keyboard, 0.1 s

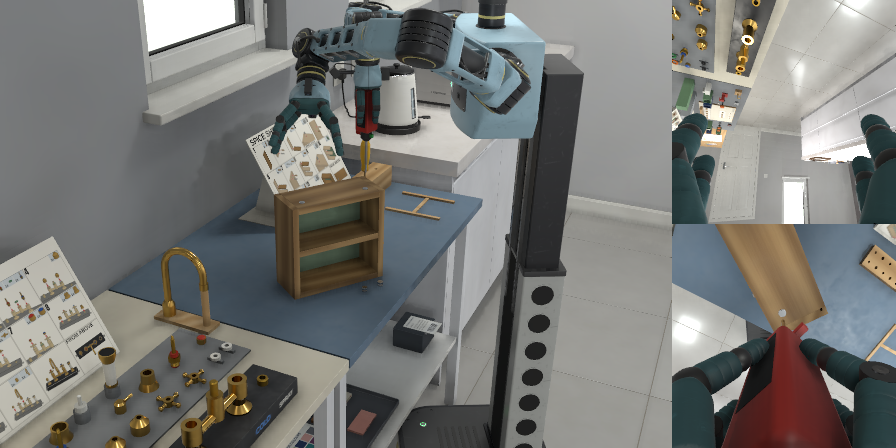R 75 607 1882, 1 100 1, -5 -1 100, 21, tips 19 -18 130, 19 19 130, -19 16 130, -19 -16 130. L -59 543 1502, -5 71 -70, 100 0 -7, 112, tips 19 66 131, 19 -66 131, -19 -66 131, -19 65 132. Base. Camera 1869, 0 43 90, 100 0 0

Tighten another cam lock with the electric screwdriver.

R> w1 x15 L> x1
